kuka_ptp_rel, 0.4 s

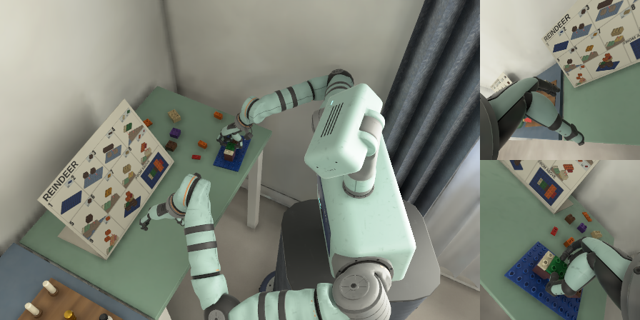R joints -26 62 12 121 63 -63 62, 325 -448 48, -6 20 -98, 93 -36 -13, 16, tips 14 19 91, 15 58 91, 5 37 53. L joints 75 14 -48 95 76 -132 118, 517 -55 230, 0 0 -100, -100 0 0, 81, tips 13 10 103, 18 -89 104, 3 -89 105. Torso joints 222. Base. Camera 335 513 1303, -3 -58 -81, -100 5 0

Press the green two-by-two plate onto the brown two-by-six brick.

R: PTP_REL {A1 0.65, A2 -0.36, A3 -0.81, A4 -0.79, A5 -0.46, A6 0.38, A7 -0.43}
R: GRIP(1.3)
R: SET_thumb({thumb_x -0.5, thumb_y 5.7, thumb_z -2.3})
R: SET_index({index_x 0.4, index_y -5.3, index_z -2.4})
L: PTP_REL {A1 0.07, A2 -0.09, A3 -0.01, A4 -0.25, A5 -0.11, A6 0.16, A7 -0.17}
